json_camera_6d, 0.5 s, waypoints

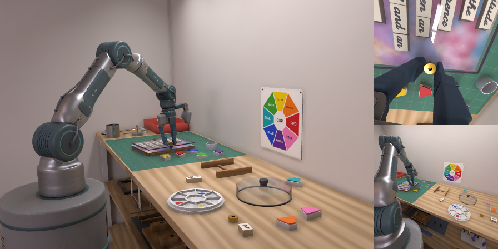R -68 89 1709, 13 97 20, 92 -19 34, 25. Base. Camera 414, -3 -99 -16
{"arm": {"position": [-0.068, 0.089, 1.709], "rotation": [-0.369, -0.139, 0.919, 0.921, -0.190, 0.341], "gripper": 0.025}, "base": [0.000, 0.000, 0.000]}

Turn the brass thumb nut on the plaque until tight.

{"arm": {"position": [-0.068, 0.090, 1.707], "rotation": [-0.145, -0.155, 0.977, 0.980, -0.161, 0.120], "gripper": 0.000}, "base": [0.000, 0.000, 0.000]}
